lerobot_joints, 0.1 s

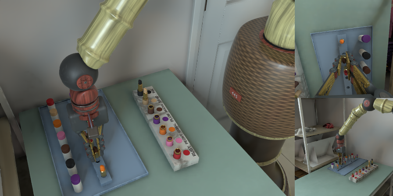R joints -4 48 19 71 0 42 97, 733 49 847, 0 0 -100, 100 -5 0, 13. Torso joints 274. Base. Camera 799 549 1480, -31 -68 -67, -91 42 0
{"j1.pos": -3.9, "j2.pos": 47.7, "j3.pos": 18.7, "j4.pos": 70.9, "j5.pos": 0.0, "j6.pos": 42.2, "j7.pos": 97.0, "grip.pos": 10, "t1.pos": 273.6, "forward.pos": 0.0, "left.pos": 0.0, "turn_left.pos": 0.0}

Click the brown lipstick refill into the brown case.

{"j1.pos": -3.4, "j2.pos": 44.1, "j3.pos": 19.3, "j4.pos": 74.0, "j5.pos": 0.0, "j6.pos": 42.5, "j7.pos": 96.5, "grip.pos": 0, "t1.pos": 273.6, "forward.pos": 0.1, "left.pos": 0.1, "turn_left.pos": 0.0}
